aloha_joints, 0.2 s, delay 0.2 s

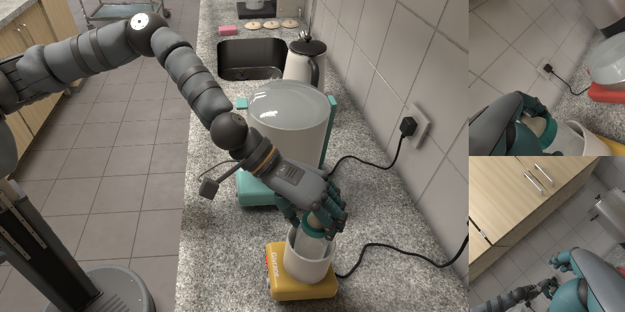R joints 22 40 -21 137 -122 26 -101, 383 5 354, -1 100 2, 95 1 30, 96, tips 15 -12 123, 21 106 124, 4 106 125, -13 107 122, -28 104 102. L joints -63 131 40 76 54 -26 66, 639 371 183, 33 17 -93, -93 -10 -35, 49, tips 16 -14 124, 21 -77 125, 4 -79 126, -12 -72 122, -28 -73 110. Torso joints 765. Camera 753 59 647, -50 53 -69, 74 67 -3
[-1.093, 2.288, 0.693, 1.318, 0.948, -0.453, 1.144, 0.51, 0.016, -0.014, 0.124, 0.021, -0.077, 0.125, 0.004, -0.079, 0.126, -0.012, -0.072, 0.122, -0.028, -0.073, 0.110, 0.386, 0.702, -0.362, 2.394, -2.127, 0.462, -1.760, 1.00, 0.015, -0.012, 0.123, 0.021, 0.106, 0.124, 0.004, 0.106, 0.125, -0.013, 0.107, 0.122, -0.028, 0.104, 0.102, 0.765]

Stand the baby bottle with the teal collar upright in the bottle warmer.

[-1.075, 2.287, 0.686, 1.322, 0.971, -0.456, 1.123, 0.57, 0.016, -0.011, 0.124, 0.021, -0.080, 0.125, 0.004, -0.083, 0.126, -0.012, -0.075, 0.122, -0.028, -0.076, 0.110, 0.385, 0.702, -0.360, 2.396, -2.128, 0.463, -1.758, 1.00, 0.015, -0.012, 0.123, 0.021, 0.106, 0.124, 0.004, 0.106, 0.125, -0.013, 0.107, 0.122, -0.028, 0.104, 0.102, 0.765]
